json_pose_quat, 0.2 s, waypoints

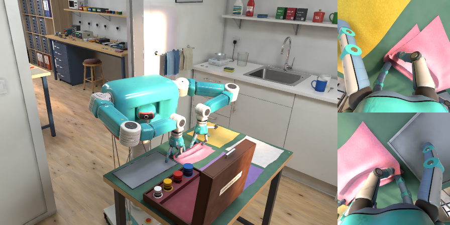R 339 31 15, 0 0 -100, -97 -23 0, 0, tips 0 -6 123, 75 0 121, 0 7 124, -76 0 121. L 306 237 15, 0 0 -100, 97 23 -1, 22, tips 0 18 123, 95 0 110, 0 -17 123, -96 0 108. Base. Camera 1352 -756 847, -74 53 -41, 58 82 2
{"right": {"position": [0.339, 0.031, 0.015], "rotation": [0.001, 0.785, -0.620, -0.001], "gripper": 0.000, "thumb": [0.000, -0.006, 0.123], "index": [0.075, 0.000, 0.121], "middle": [0.000, 0.007, 0.124], "ring": [-0.076, 0.000, 0.121]}, "left": {"position": [0.306, 0.237, 0.015], "rotation": [0.001, -0.620, -0.784, 0.003], "gripper": 0.022, "thumb": [0.000, 0.018, 0.123], "index": [0.095, 0.000, 0.110], "middle": [0.000, -0.017, 0.123], "ring": [-0.096, 0.000, 0.108]}, "base": [0.000, 0.000, 0.000]}

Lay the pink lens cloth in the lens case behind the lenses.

{"right": {"position": [0.339, 0.030, 0.012], "rotation": [0.001, 0.784, -0.620, -0.001], "thumb": [0.000, 0.002, 0.118], "index": [0.075, 0.000, 0.122], "middle": [0.000, -0.008, 0.115], "ring": [-0.075, 0.000, 0.122]}, "left": {"position": [0.307, 0.237, 0.012], "gripper": 0.021, "index": [0.096, 0.000, 0.109], "middle": [0.000, -0.018, 0.123], "ring": [-0.097, 0.000, 0.108]}}
